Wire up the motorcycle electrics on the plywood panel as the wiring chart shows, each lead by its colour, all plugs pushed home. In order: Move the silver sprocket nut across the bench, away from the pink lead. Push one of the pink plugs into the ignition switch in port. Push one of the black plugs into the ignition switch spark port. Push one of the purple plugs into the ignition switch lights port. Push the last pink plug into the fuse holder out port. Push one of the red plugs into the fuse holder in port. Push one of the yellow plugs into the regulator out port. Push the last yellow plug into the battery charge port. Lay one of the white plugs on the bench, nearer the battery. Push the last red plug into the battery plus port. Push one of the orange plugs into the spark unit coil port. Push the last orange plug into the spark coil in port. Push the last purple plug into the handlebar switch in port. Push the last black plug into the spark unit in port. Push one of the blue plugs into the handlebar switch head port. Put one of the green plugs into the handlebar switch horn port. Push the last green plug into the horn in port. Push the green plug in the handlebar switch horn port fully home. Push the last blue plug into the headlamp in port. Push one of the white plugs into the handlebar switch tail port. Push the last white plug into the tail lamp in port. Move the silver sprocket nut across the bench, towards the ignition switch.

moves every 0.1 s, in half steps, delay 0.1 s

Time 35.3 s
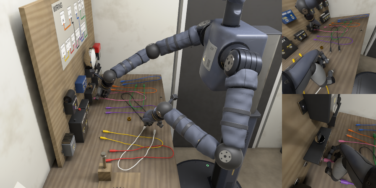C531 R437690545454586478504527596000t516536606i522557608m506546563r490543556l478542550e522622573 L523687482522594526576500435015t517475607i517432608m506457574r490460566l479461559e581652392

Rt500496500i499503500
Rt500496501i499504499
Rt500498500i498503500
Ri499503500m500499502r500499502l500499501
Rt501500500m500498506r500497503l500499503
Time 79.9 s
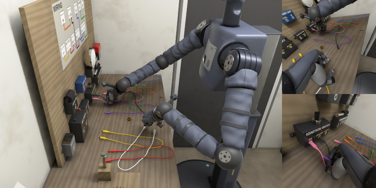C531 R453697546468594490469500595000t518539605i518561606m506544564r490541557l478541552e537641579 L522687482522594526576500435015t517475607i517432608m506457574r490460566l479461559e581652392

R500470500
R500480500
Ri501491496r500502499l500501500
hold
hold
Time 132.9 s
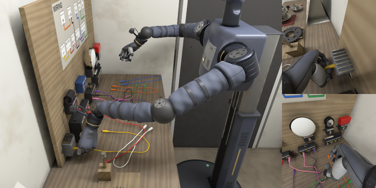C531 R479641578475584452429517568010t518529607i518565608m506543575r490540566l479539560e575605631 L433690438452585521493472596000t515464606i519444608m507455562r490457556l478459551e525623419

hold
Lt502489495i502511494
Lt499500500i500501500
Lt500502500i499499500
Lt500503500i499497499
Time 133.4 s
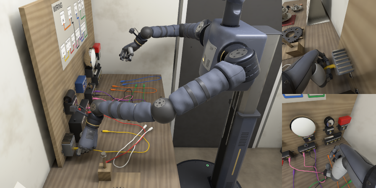C531 R479641578475584452429517568010t518529607i518565608m506543575r490540566l479539560e575605631 L433690438452585521493472596001t515465607i519443609m507455562r490457556l478459551e525622418

Lt500503500i499497499
Lt500507500i499492499m500501503r500501502l500501501
Lt501504500m500501507r500502506l501503503
Lt502501500i500496500m500502507r500501504l501502505
Lt502499500m500500506r500503504
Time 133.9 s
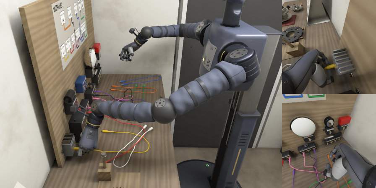C531 R479641578475584452429517568010t518529607i518565608m506543575r490540566l479539560e575605631 L434690438452585521493472596011t516472606i517435608m507457569r490458561l479461554e525622418

Lm500500505r500501504l500500502
Lr500502503l500500502
Lr500500502
Lr500500502l500500502
hold
L505494498l501500502
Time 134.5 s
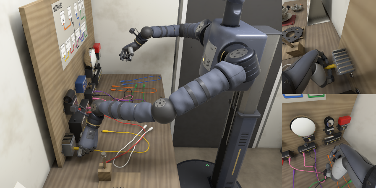C531 R479641578475584452429517568010t518529607i518565608m506543575r490540566l479539560e575605631 L434690438452585521493472596010t517471606i518435608m507457574r490460566l478461558e525622418

L515486496
L528476495
L542470495
L558466506496502500500
L575464529490504502500
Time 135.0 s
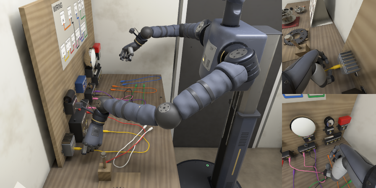C531 R479641578475584452429517568010t518529607i518565608m506543575r490540566l479539560e575605631 L443683437451585520493473596010t517471606i518435608m507457574r490460566l479461560e529622407

L581468554484508502500e508498482
L572474574479510502500e493500515
L558482592479510504500e482508545
L546494602479510504500e479514567
L537504604480510504500e478514584
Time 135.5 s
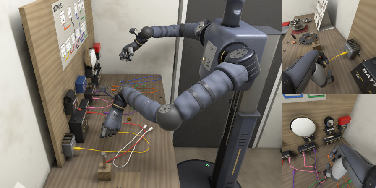C531 R479641578475584452429517568010t518529607i518565608m506543575r490540566l479539560e575605631 L460677455450586510501489599010t517471606i518435608m507457574r490460566l479461560e529623409

L528514604483508503500e482516593
L520524592489504504500e490520590
L513534574495502502500e500520574
L507536549
L504532526
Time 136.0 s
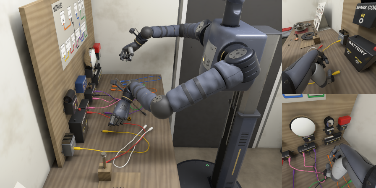C531 R479641578475584452429517568010t518529607i518565608m506543575r490540566l479539560e575605631 L465684480448586503506500600010t517471606i518435608m507457574r490460566l479461560e525628434

L502524510
hold
hold
hold
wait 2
L487506494
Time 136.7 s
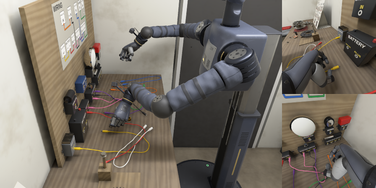C531 R479641578475584452429517568010t518529607i518565608m506543575r490540566l479539560e575605631 L466687481448586503506500600010t517471606i518435608m507457574r490460566l479461560e526630436

L474514490
L471532491501498498500
L475548491
L487544494
L496530498
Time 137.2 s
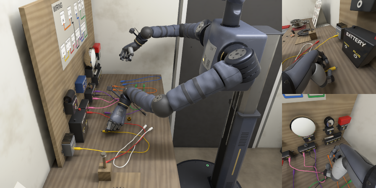C531 R479641578475584452429517568010t518529607i518565608m506543575r490540566l479539560e575605631 L459695479449586503505500600010t517471606i518435608m507457574r490460566l479461560e527632440

L502522501
L502520501e501502507
L500514500
L498508499
hold
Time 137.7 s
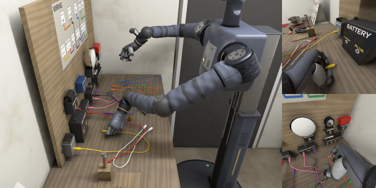C531 R479641578475584452429517568010t518529607i518565608m506543575r490540566l479539560e575605631 L459700479449586503505500600010t517471606i518435608m507457574r490460566l479461560e528633442

Li499500500
Lt500496501i500504500
Li500505500
L500508500t500496500
Li500505500
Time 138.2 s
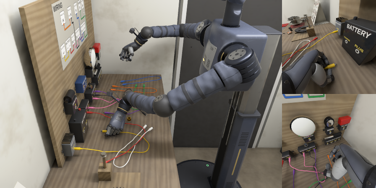C531 R479641578475584452429517568010t518529607i518565608m506543575r490540566l479539560e575606631 L459700479449586503506499600005t518468606i518439607m507457574r490460566l479461560e528633442

hold
Lt499498501i500504501
Li500499501
Lt500497499i501503499r500500499l500500499
Lt500493496i501508496m500500497r500500497l500500498
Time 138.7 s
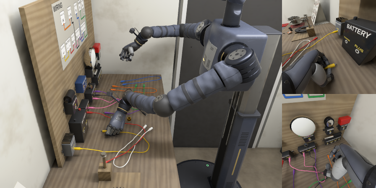C531 R479641578475584452429517568010t518529607i518565608m506543575r490540566l479539560e575606631 L459700479449586503506499600002t518466607i518442608m507457574r490460566l479461560e528633442

Lt500489494i502512494l501500497
Lm500500497r500500497
Lm500500497r500500497l501500497
Lm500500497r500500497
Lm500500497r500500497l500500498
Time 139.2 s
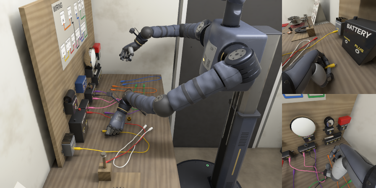C531 R479641578475584452429517568010t518529607i518565608m506543575r490540566l479539560e575606631 L459700479449586503505500600000t518464605i519443607m507457569r490460561l479461555e528633442

Lm500500497r500500497l500500498
L501500498
L501494498m500500497r500499498l500499498
L500484500
L500476500t500494497i501507497m500499498l500499499
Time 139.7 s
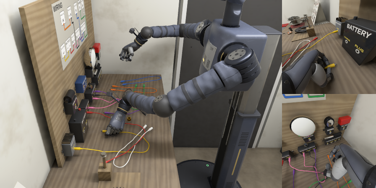C531 R479641578475584452429517568010t518529607i518565608m506543575r490540566l479539560e575606631 L459700479449586503505500600000t518464606i519443607m507457565r490460558l479460552e527632441

L501472498t501497498i501504498r499499499l500499499
L500472500m500499499
L499482502r500499499l500499499
Lr500498499
hold
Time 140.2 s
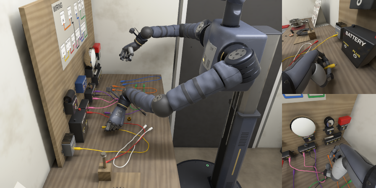C531 R479641578475584452429517568010t518529607i518565608m506543575r490540566l479539560e575606631 L459694479449586503505499600001t518465606i519443607m507455563r490458556l478459551e526631439

hold
L501478498
L500458489
L504468458504498500500e494484445
L504490432510498498500t500495498i501505498e503490420
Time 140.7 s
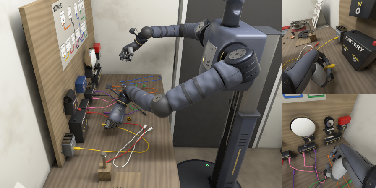C531 R479641578475584452429517568010t518529607i518565608m506543575r490540566l479539560e575605631 L460688476449586504505498600001t518465606i519443607m507455563r490457556l478459551e525629433

L489502436521498498500
L474506460529496500500t500496498
L465506480527494499500e515514476
L466504493522496499500
L470504499516498498500t500495498i500505497
